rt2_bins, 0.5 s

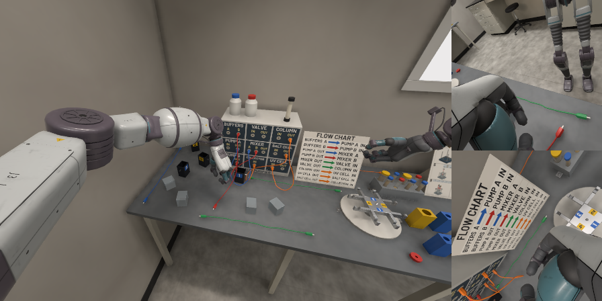R 669 -615 1142, 39 88 -27, 20 -37 -91, 7, tips 24 39 133, 26 78 136, 8 55 93. L 726 -10 967, 9 13 -99, 79 59 15, 6, tips 24 -39 133, 26 -78 135, 9 -54 93. Base. Camera 151 -6 1537, 81 -6 -58, -7 -100 0

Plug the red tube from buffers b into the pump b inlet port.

0 128 128 128 128 128 128 241 128 128 128 128 128 128 128 128 128 121 130 95 146 164 189 241 128 128 128 128 128 128 128 128 128 128 128 128
